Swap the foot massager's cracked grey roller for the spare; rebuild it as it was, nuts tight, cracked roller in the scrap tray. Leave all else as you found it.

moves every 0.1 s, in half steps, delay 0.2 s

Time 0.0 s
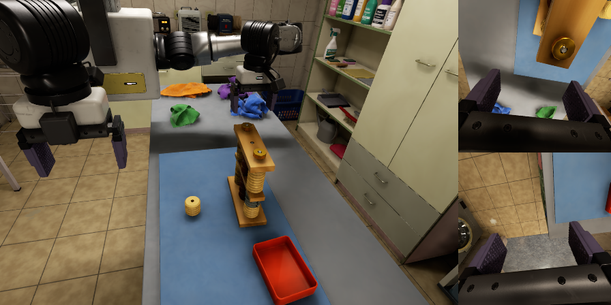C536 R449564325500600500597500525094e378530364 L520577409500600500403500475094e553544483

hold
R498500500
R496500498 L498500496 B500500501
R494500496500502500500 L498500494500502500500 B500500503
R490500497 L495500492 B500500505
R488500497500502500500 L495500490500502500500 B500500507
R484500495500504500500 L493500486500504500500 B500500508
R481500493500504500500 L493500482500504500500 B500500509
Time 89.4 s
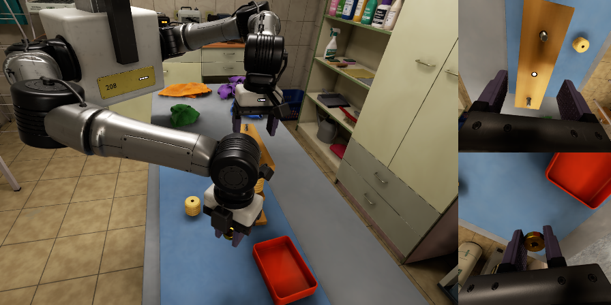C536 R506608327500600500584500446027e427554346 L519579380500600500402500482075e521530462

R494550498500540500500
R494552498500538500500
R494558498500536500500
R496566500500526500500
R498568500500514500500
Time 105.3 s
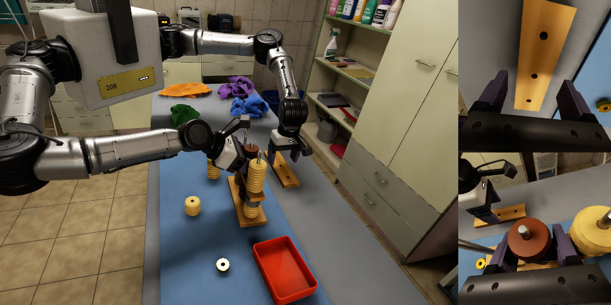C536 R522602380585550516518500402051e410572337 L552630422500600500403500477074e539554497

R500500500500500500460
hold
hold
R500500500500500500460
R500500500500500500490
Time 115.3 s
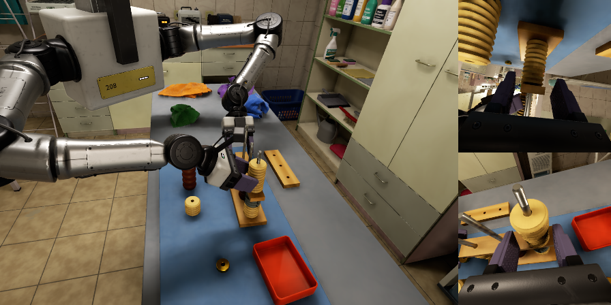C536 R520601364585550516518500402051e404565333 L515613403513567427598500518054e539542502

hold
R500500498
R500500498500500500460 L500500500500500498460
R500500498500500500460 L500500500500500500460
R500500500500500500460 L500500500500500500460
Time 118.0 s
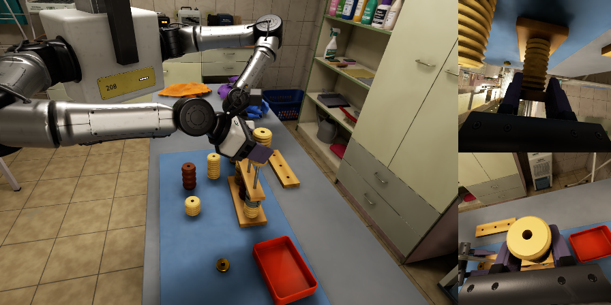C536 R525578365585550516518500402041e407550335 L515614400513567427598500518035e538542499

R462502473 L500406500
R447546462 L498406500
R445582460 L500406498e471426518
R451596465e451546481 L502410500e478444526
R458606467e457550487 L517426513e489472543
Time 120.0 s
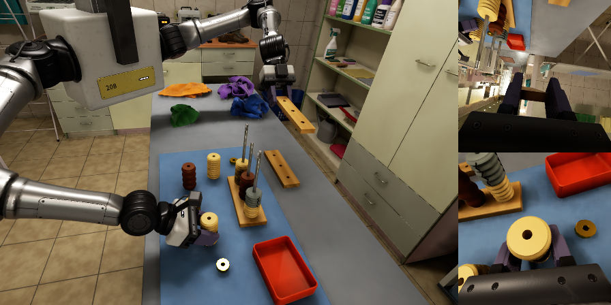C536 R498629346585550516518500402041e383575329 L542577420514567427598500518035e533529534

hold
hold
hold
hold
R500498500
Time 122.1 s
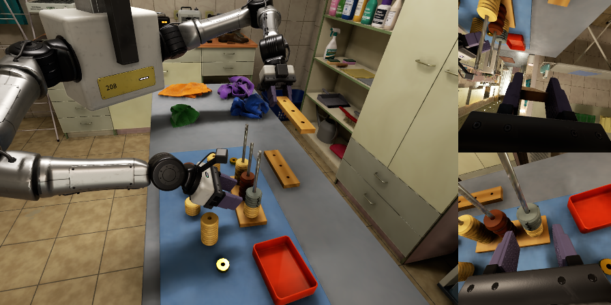C536 R511612361585550516518500402051e395573331 L542577421514567427598500518035e533529534

hold
hold
R512502503
R526502506
R543504509
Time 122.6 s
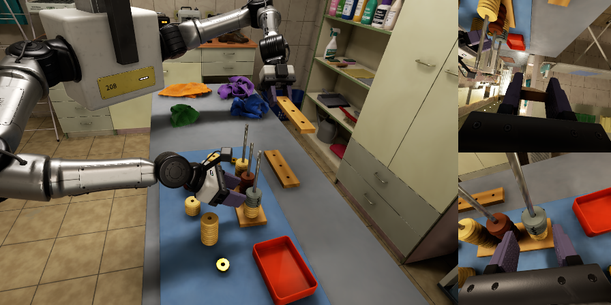C536 R513613363585550516518500402051e396575332 L542577420514567427598500518035e533529534

R551506510
R545506509
R533504508e535494514
R518502503
hold
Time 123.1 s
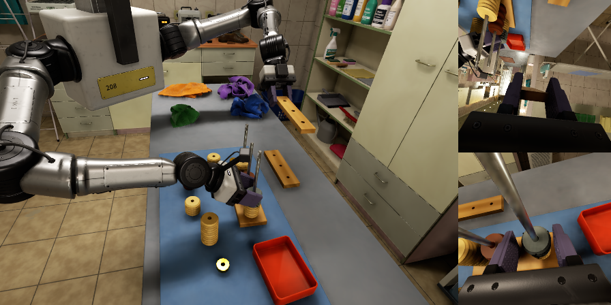C536 R524614365585550516518500402051e406576336 L542577420514567427598500518035e533529534

hold
R498500500500500500460
R500500500500500500460
R500500500500500500460
hold
R500500500500500500460
R500500500500500500460
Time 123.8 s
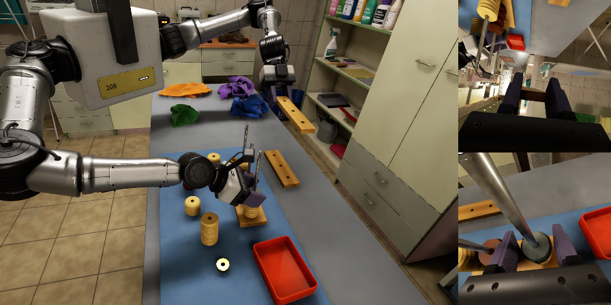C536 R525614365585550516518500402050e408575337 L542577420514567427598500518035e533529534

R500500500500500500490
R500500500500500500490
R500500500500500500490
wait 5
R500486500
R500470500
R500444500
R500424500
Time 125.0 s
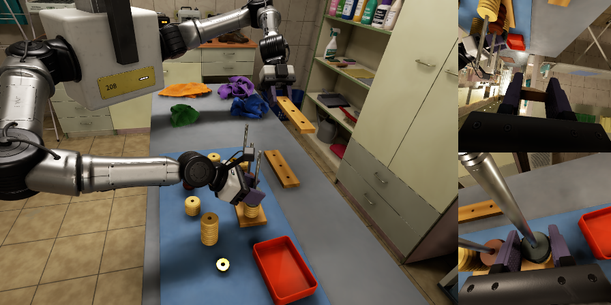C536 R525613365585550516518500402041e408575336 L542577420514567427598500518035e533529534

R500406500e499436492
R500400500e500432494
R500398500e498432496 Le500500500
R500400500e496434498
R500404500
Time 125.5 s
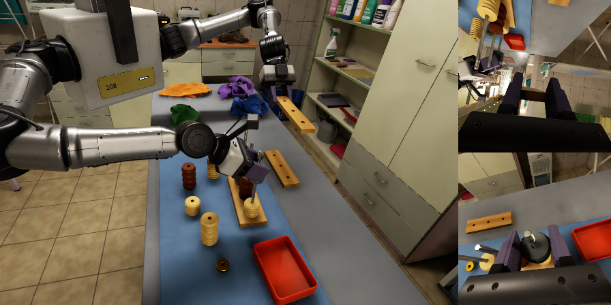C536 R525594365585550516518500402041e408562335 L542577420514567427598500518035e533529534

R502406498
R505426488
R512456473500502500500
R520496448500506500500
R529534430500510500500
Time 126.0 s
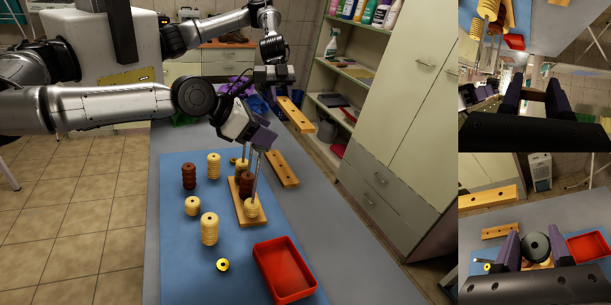C536 R525569364585550516518500402041e407548335 L542577420514567427598500518035e533529534

R531568422500512500500
R529584428500512500500
R525594432500510500500e517548507
R526598436500510498500e519548511
R526596436500512498500e523554514
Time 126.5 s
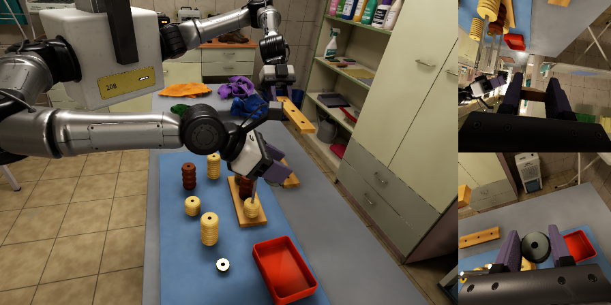C536 R532579348586550509510500401041e410555336 L542577420514567427598500518035e533529534

R524598438498512500500
R522596442498510500500
R520592448500510500500
R514576465
R507552483
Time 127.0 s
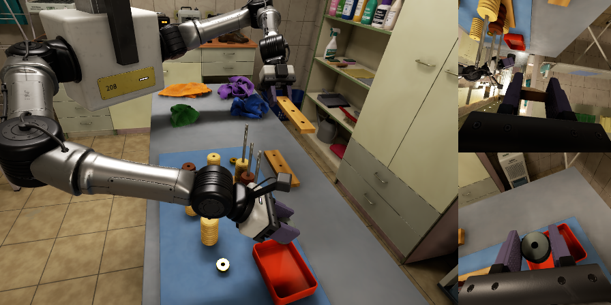C536 R538607330587550501501500400041e417569340 L542577420514567427598500518035e533529534

R502526496
hold
hold
hold
R500500500
R500502500
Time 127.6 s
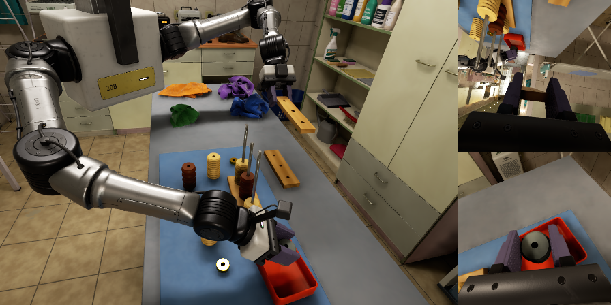C536 R539616327587550499499500400041e420578344 L542577420514567427598500518035e533529534

R502514498
R502528498
R502544498
R502550496
R502542496
R502526498
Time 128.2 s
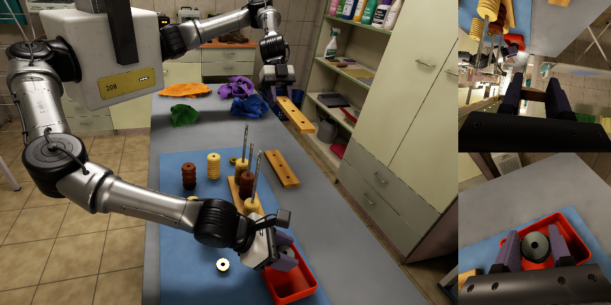C536 R540623326587550499499500400041e422582345 L542577420514567427598500518035e533529534

R500512500
R500504500500502500500
hold
hold
R500500500500500500510
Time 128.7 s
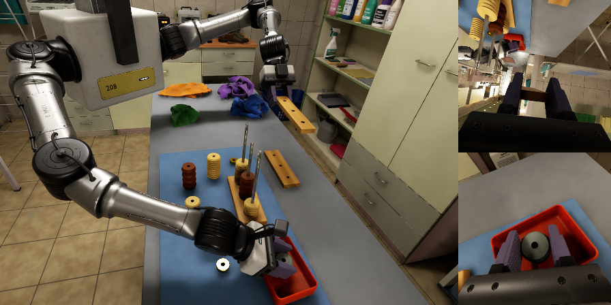C536 R540627326587550498498500400041e423586348 L542577420514567427598500518035e533529534

hold
hold
hold
hold
R500492500
R500480500
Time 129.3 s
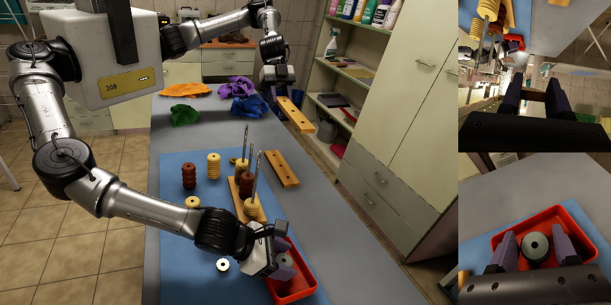C536 R540628326587550498498500400051e423586348 L542577420514567427598500518035e533529534

R500460500
R498448502500498500511
R487442511
R470452524500498500500
R447464544500494500500
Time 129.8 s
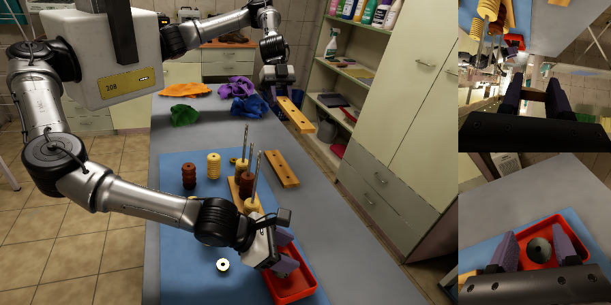C536 R539619326587550499498500400051e422581345 L542577420514567427598500518035e533529534

R428476559500492502500
R419482568500492502500
R417482572500490500500
R417482572502490500500
R417484572502490500500
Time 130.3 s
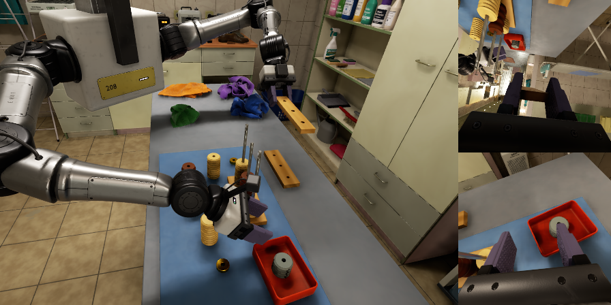C536 R524611340586550503503500400062e406570335 L542577420513567427598500518035e533529534

R417488570500490500500e431514485
R415496568500490500500e431510487
R414512562500490500500e433522493
R416530556500490500500e434530497
R419544550500492500500e436534500
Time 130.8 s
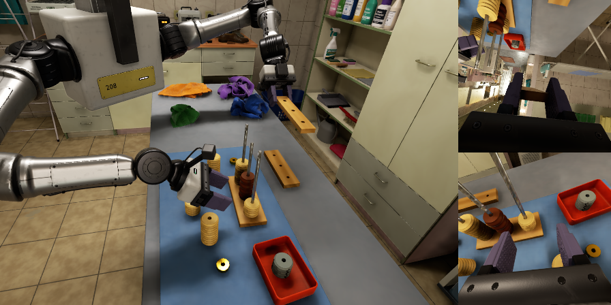C536 R504608356586550509511500401062e386574330 L542577420513567427598500518035e533529534

R431550541500492500500
R454548525
R477536512
R494522504
hold
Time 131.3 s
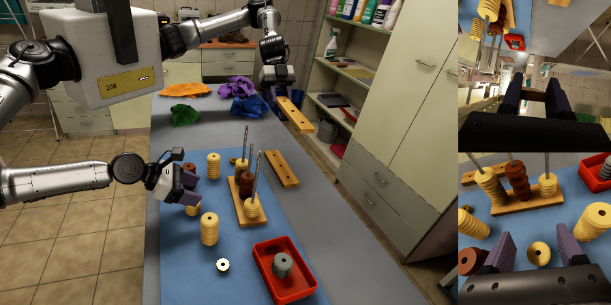C536 R485619368585550515517500402062e372583330 L542577421513567427598500518035e533529534

R500500500
hold
hold
hold
R500510500
R500522500
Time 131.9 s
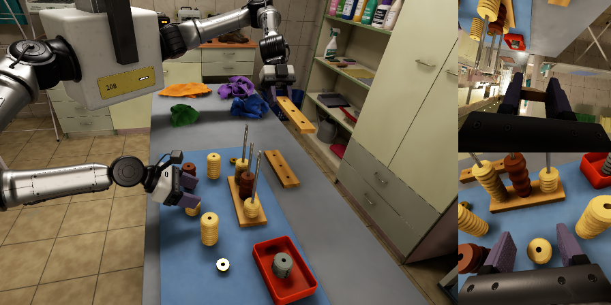C536 R485620369585550515517500402062e371584331 L542577420514567427598500518035e533529534

R500538500
R500546498
R500542498
R500530498
R500516500
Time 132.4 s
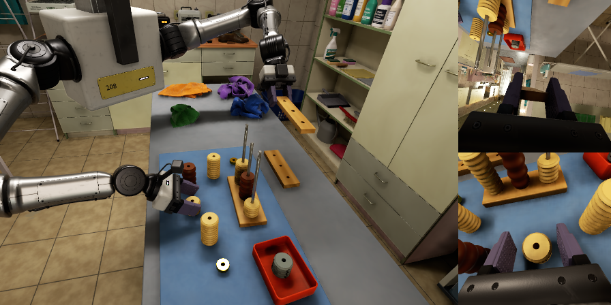C536 R485629368585550515518500402062e371589332 L542577420514567427598500518035e533529534

R500506500
hold
R500500498500498500460
R500500500500498500460
R500500500500500500460
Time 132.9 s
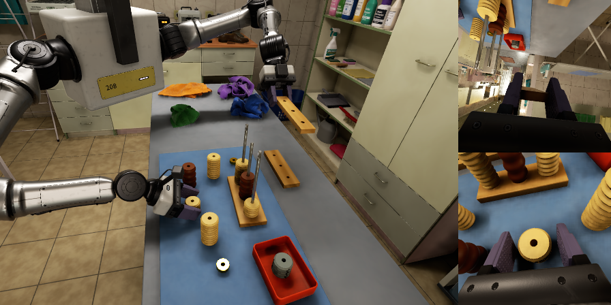C536 R485631368585550515518500402062e370592333 L542577420514567427598500518035e533529534

R500500500500500500460
R500500500500500500460
R500500500500500500460
R500500500500500500490
R500500500500500500490
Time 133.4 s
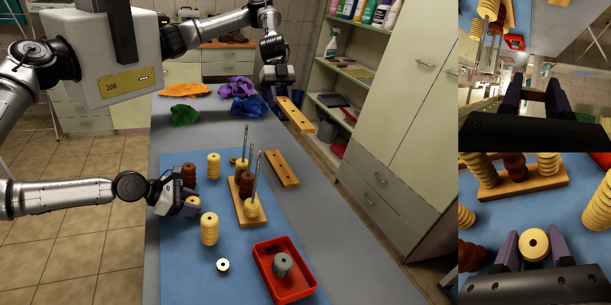C536 R485632368585550516518500402041e371591333 L542577420514567427598500518035e533529534

R500500500500500500490
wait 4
R500488500
R502472500
R512444497
R526422498
R540408497e539444485
R550406499e547440487
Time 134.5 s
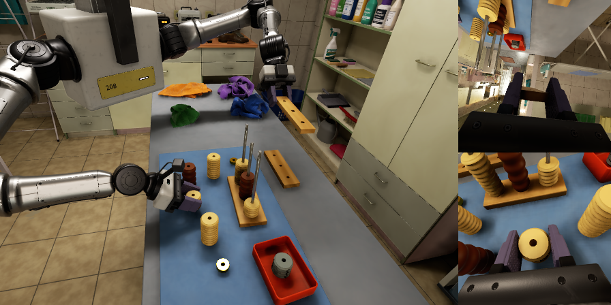C536 R486626368585550516518500402041e371588332 L542577420514567427598500518035e533529534

R556404496e551440490
R556406496e552442494
R554406498e552442498
R554406498e552442502
R554404496e553442506
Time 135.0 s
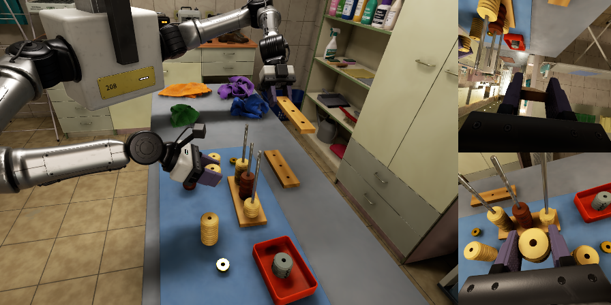C536 R499599367585550516518500402041e383573329 L542577420514567427598500518035e533529534

R556408496e551442508
R564414496
R570424497
R566448497
R556476498
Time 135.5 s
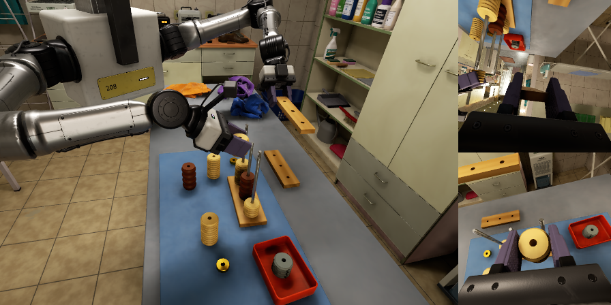C536 R515576366585550516519500402041e397558331 L542577420514567427598500518035e533529534

R534506498
R516520499
R504520498
R502508500
hold
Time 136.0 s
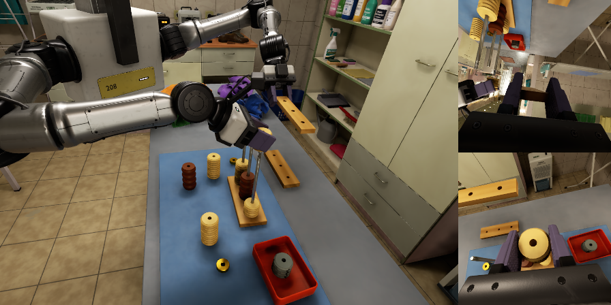C536 R525573365585550516518500402041e407556334 L542577420514567427598500518035e533529534

hold
R498504500
R498508500
R500512500
R500512500
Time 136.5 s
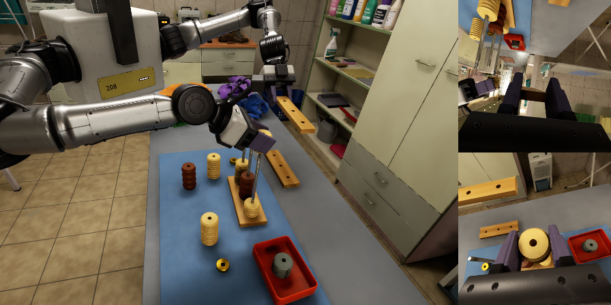C536 R525574365585550516518500402041e408557334 L542577420514567427598500518035e533529534

R500512500
R500508500
R500504500
hold
hold
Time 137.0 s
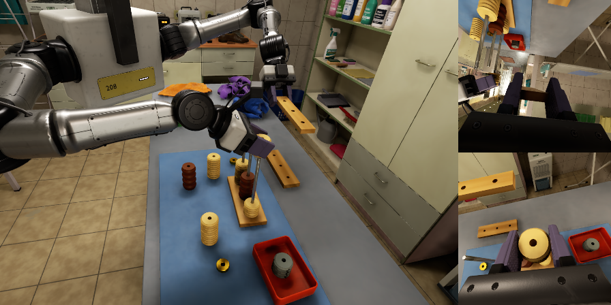C536 R525577365585550516518500402041e407559334 L542577420514567427598500518035e533529534

R500516500
R500534500e500510500
R500558500
R500572500
R500584502
R500582502
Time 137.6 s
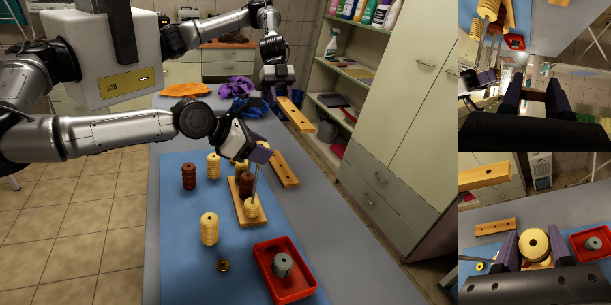C536 R525583365585550516518500402041e407561334 L542577420514567427598500518035e533529534

R500582500
R500582500e501542508
R500580500e499540508
R500572500e501540510
R498554500e501532508
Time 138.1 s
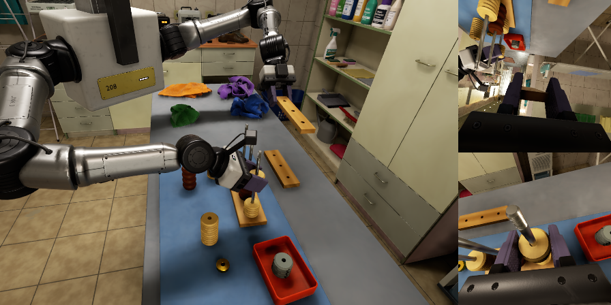C536 R525605365585550516518500402041e407574336 L542577420514567427598500518035e533529534

R500534500
R500516502
hold
hold
R500500500500500500511
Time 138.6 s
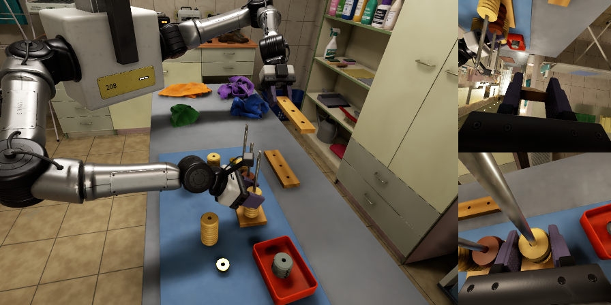C536 R525617365585550516518500402041e408581338 L542577420514567427598500518035e533529534

hold
hold
hold
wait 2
R498500500 L498500498
R488498499 L489500491
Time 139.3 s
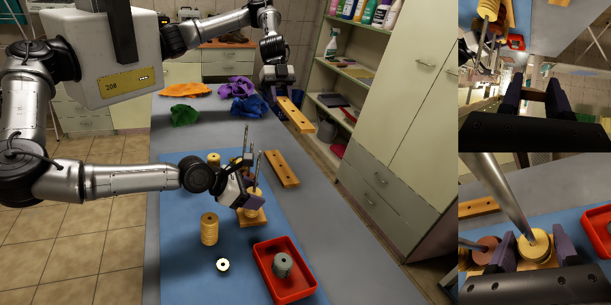C536 R525617365585550516518500402052e408581338 L542577420514567427598500518035e533529534

R474494494 L475500482
R451486489 L453500465
R433480483500500500511 L434500448
R428476469e428472469 L422500439
R433472453 L419500437
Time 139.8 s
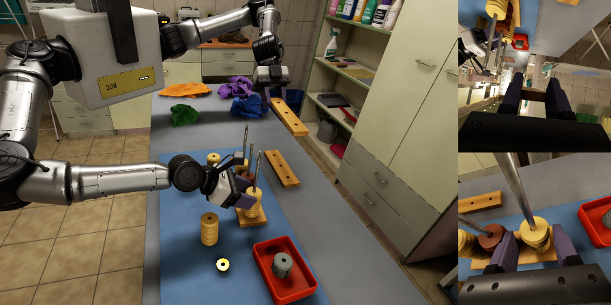C536 R520616365585550516518500402052e402581336 L537577417514567427598500518035e533528530

R442468438 L426502441
R449470431 L436510450
R462478439 L458518469
R473490454500502500500 L481524485
R484508475 L496518496
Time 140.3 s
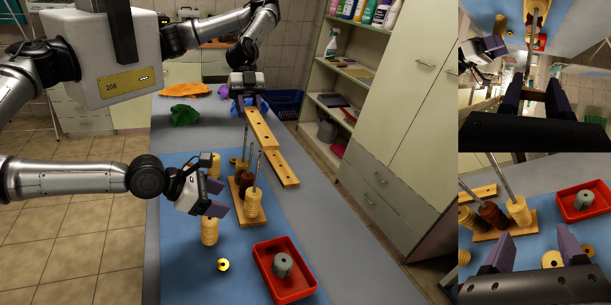C536 R502608351585550516518500402063e384572329 L517579401514567427598500518035e534525512

R493520490
R498516498
R500506500
hold
hold
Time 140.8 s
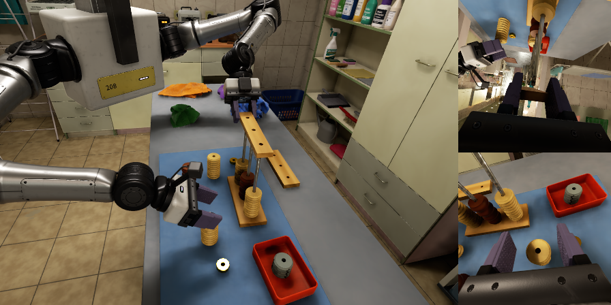C536 R498610346585550515517500402063e380570328 L515582400514567427598500518035e535527508

L502504500
L502508500
L500512500
L500512500
L500510500
L500508500
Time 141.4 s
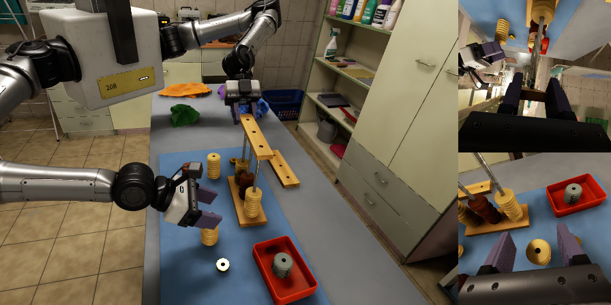C536 R498610346585550515517500402063e380570328 L515583400514567427598500518035e535528508

hold
hold
hold
R500512500 L500510500
R500526500 L500520500
R500542500e510514503 L500530500
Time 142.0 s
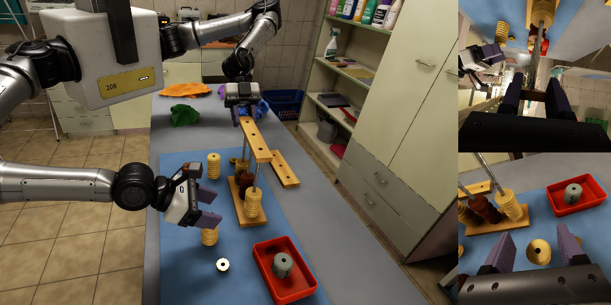C536 R498610346585550515517500402063e380570328 L515585400514567427598500518035e536530508

R500552500 L500536500
R500558500 L502552500
R500560500 L500564500
R500548498 L500572502
R500534500500500500460 L500572500
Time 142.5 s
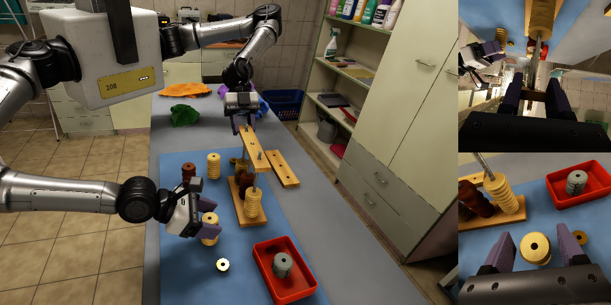C536 R499621346585550515517500402063e381575329 L515593400513567427598500518035e538536506

R500516500500500500460 L500568500
R500506500500500500460 L500560500
R500500498500500500460 L500544500
R500500500500500502460 L500528500
R500498500500500500460 L500514500
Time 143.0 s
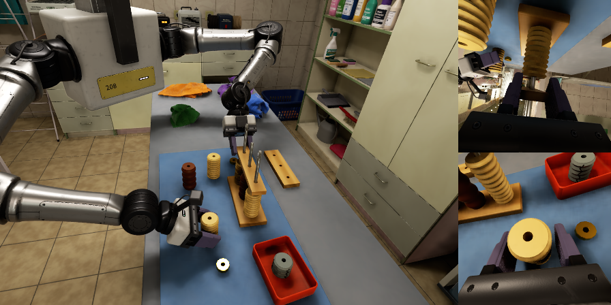C536 R498629346586550515517500402052e382579330 L515611400513567427598500518035e540550504

R500498500500500500490
R500500500500500500490
R500500500500500500490
hold
hold
hold
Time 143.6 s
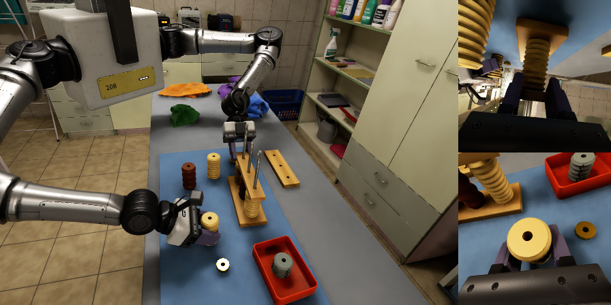C536 R498629346585550515517500402041e382579330 L515615400513567427598500518035e540553503

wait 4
R500488500 L500500500500500500519
R502472502
R508444505
R517422511e508462493
R525408518e520454495
R532404524
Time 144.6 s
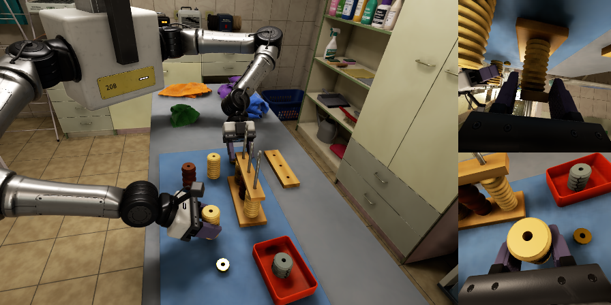C536 R499623346585550515517500402041e382577330 L515615400513567427598500518047e540553503

R534404528
R534404528
R534404526e536452503
R536402526
R536402526
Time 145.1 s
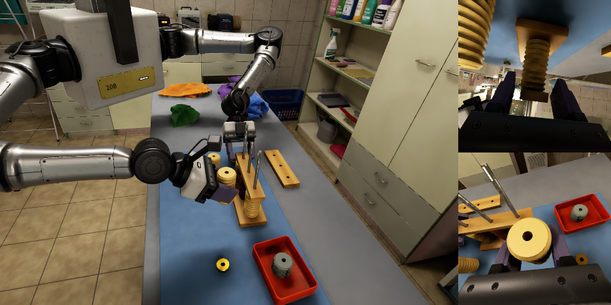C536 R508596353585550515517500402041e388566329 L515615400513567427598500518054e540553503

R536406530 L500500502
R542412533 L499498508
R547424535e549456519 L497494516
R547452535e552470520 L494486530
R538484529e541486517 L495482542500498500520
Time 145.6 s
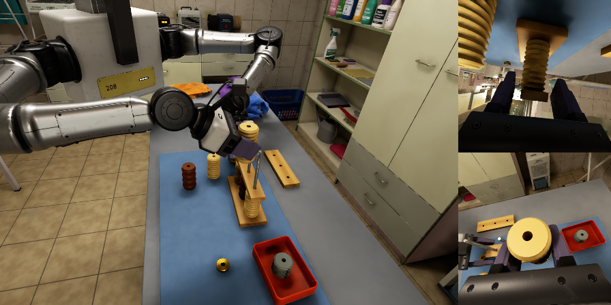C536 R518572360585550515517500402041e398554331 L515615401513567427598500518054e540553504

R523512520 L497482546502490502500
R511524507 L505488542504482506500
R502520502 L510494531505472508500
L518498525505466510500
L521500519505464510500
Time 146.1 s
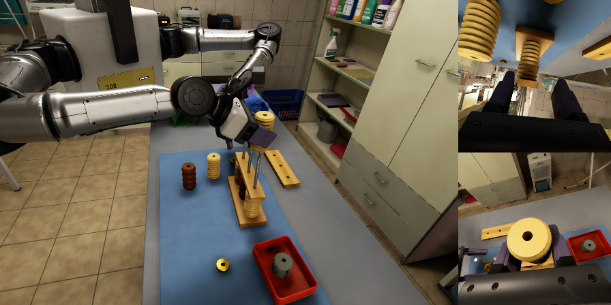C536 R525571365585550515517500402041e407551335 L515611412518568429596502527062e540551513

L521500519505462512500
L521502517505462510500
L519502517507462510500
L521502519507462510500
L521500517505464510500
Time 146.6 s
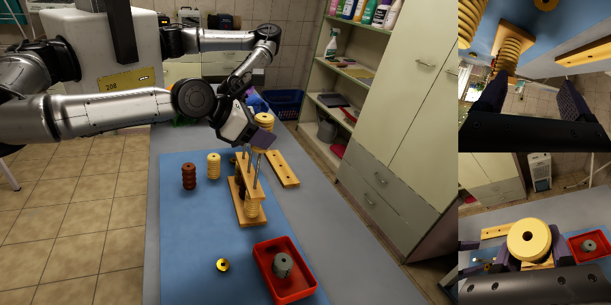C536 R525571365585550515517500402041e407552335 L521611417534574441582508557074e540552514

L521502519505464510500e499492490
L519502519507462512500
L519500519507462512500
L517500519505462510500
L517502519505462510500
